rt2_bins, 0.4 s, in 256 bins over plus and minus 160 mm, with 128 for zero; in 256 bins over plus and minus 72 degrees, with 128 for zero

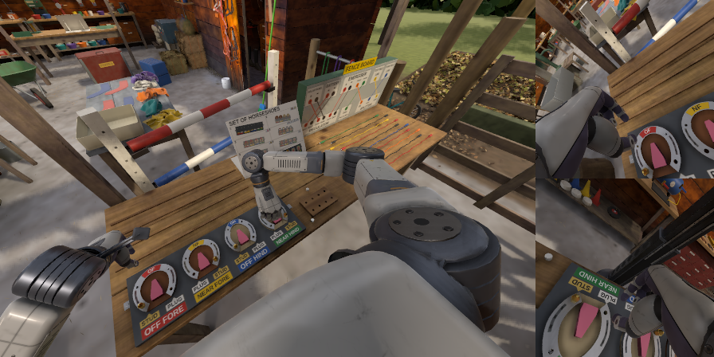R 398 -252 977, 0 0 -100, -99 12 0, 14, tips 15 25 124, 15 63 125, 6 43 73, -10 40 65, -21 39 59. L 451 168 1079, 0 0 -100, -100 -9 0, 13, tips 15 -27 124, 15 -66 126, 6 -44 74, -10 -41 66, -22 -39 60. Base. Camera 116 -44 1573, 55 -37 -75, -55 -83 0

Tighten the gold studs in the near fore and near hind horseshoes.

0 128 87 109 128 129 177 230 128 128 128 127 128 128 128 129 128 128 128 127 127 128 128 105 60 83 128 128 141 228 128 127 129 128 127 129 128 128 129 128 128 129 128 128 128 128 128 128
